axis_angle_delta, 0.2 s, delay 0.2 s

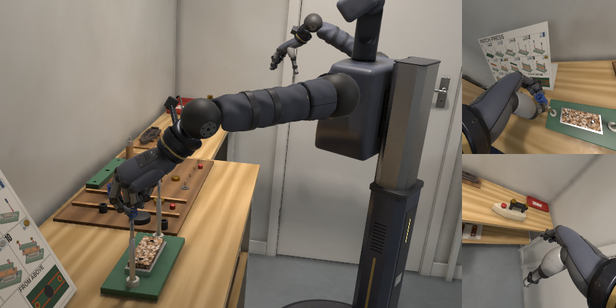R 539 -324 279, 0 0 -100, 100 1 0, 96, tips 15 -12 123, 21 106 124, 4 106 125, -13 107 122, -28 104 102. L 95 838 201, 26 -12 -96, -41 -91 0, 14, tips 15 -32 124, 24 -62 125, 6 -60 125, -10 -42 57, -21 -41 52. Base. Camera -587 1397 621, 59 -74 -33, -77 -64 6

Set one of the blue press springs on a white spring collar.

right position: 0.0 0.0 0.0
left position: 0.0 0.0 -2.8; rotation: 0.75 0.67 -0.03 0.6; gripper: 0.0; thumb: 0.0 -0.7 -0.2; index: -0.1 0.2 0.0; middle: 0.0 0.4 -0.2; ring: 0.0 0.1 0.0; little: 0.0 0.1 0.0
base: 0.0 0.0 0.0
